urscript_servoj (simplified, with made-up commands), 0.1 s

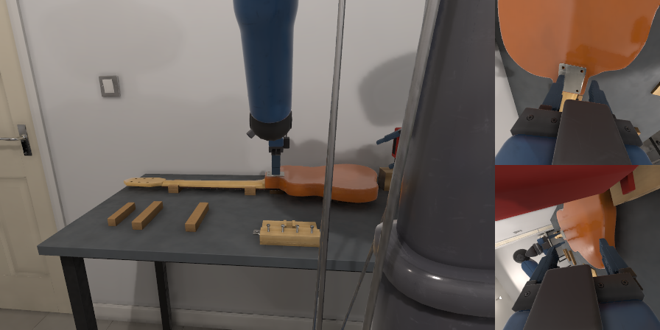R joints 17 19 75 60 -89 5, 597 -173 153, 30 82 -50, -18 -47 -87, 81. L joints -2 28 71 0 -96 -88, 611 196 95, 4 0 -100, -100 1 -4, 49. Torso joints 800. Base. Camera -389 195 391, 96 10 -27, 10 -100 -2
right: servoj([0.2993, 0.3275, 1.3053, 1.0476, -1.5593, 0.0862])
right: rq_move(35)
left: servoj([-0.0364, 0.4815, 1.2316, -0.0005, -1.6682, -1.5412])
left: rq_move(122)
set_torso([0.800])
set_base([0.000, 0.000, 0.0000])

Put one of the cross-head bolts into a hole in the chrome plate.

right: servoj([0.2992, 0.3269, 1.3062, 1.0473, -1.5591, 0.0864])
left: servoj([-0.0373, 0.3248, 1.4922, -0.0031, -1.6904, -1.5409])
left: rq_move(179)
set_base([0.000, 0.000, 0.0002])
